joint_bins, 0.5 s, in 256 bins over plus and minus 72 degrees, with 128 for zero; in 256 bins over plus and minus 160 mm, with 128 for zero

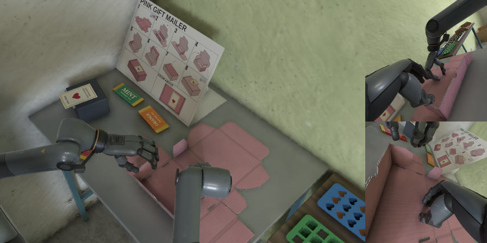R joints 30 37 -40 96 58 -60 -19, 575 -89 18, 0 -2 -100, 50 87 -2, 25, tips 16 25 123, 25 66 123, 6 68 124, -15 70 121. L joints -3 29 -35 130 16 -47 10, 479 32 108, 31 -30 -90, -71 56 -43, 41, tips 16 -18 124, 26 -76 125, 6 -75 124, -15 -76 121. Torso joints 667. Base. Camera 138 -507 1024, 44 49 -75, 74 -68 0

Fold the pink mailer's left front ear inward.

129 128 128 126 129 128 127 61 128 128 128 128 128 128 128 128 128 128 128 128 121 107 121 111 87 128 143 110 128 128 128 128 128 128 128 128 128 128 128 128 128 128 128 128
